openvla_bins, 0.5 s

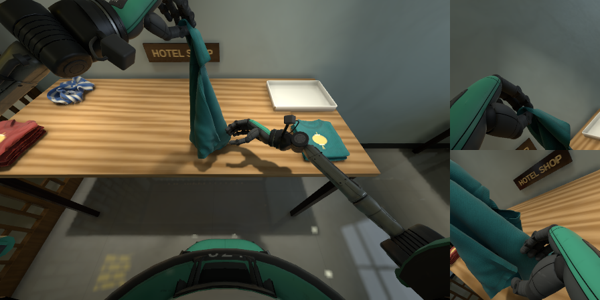R 22 -50 536, -94 32 13, -20 -80 57, 43, tips 15 19 124, 21 76 125, 4 77 125, -13 78 121, -27 80 109. L -82 -255 316, 47 -18 86, -34 87 37, 0, tips 17 -46 121, 23 -60 125, 5 -56 124, -13 -53 122, -27 -55 109. Base. Head 0 48. Camera 1323, 0 -60 -80

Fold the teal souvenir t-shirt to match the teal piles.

92 137 121 128 126 125 123 128 126 128 128 129 128 128 128 128 128 128 128 128 128 128 128 128 128 128 128 128 0 128 128 128 128 128 128 128 128 128 128 128 128 128 128 128 128 128 128 128 128
